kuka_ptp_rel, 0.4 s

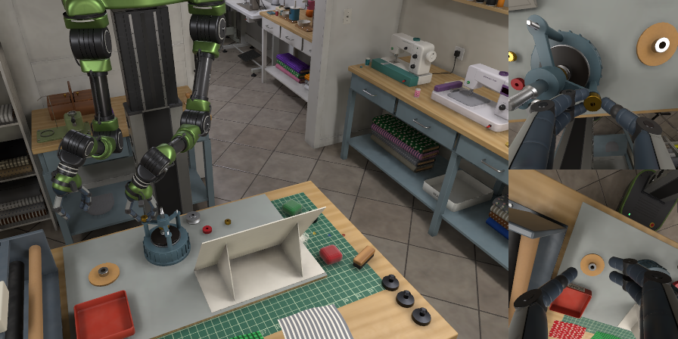R joints 21 3 122 -25 -92 -147, 451 -410 1085, -1 0 -100, -47 88 1, 45, tips 0 -32 145, 12 30 146, -12 30 146. L joints -41 26 75 34 -81 120, 476 -199 1003, 0 1 -100, -21 -98 -1, 16, tips 0 19 145, 12 -14 146, -12 -15 146. Torso joints 780. Base. Camera 1696 -335 1971, -76 35 -55, 42 91 0

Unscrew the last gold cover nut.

R: PTP_REL {A1 -0.06, A2 0.03, A3 -0.05, A4 -0.04, A5 -0.01, A6 0.04}
R: GRIP(45.2)
L: PTP_REL {A1 -3.81, A2 -3.57, A3 5.28, A4 -22.54, A5 12.07, A6 39.24}
L: GRIP(1.5)
L: SET_thumb({thumb_x 0.0, thumb_y 6.6, thumb_z 2.0})
L: SET_index({index_x 0.0, index_y -3.0, index_z 0.9})
L: SET_middle({middle_x 0.0, middle_y -4.5, middle_z 1.0})
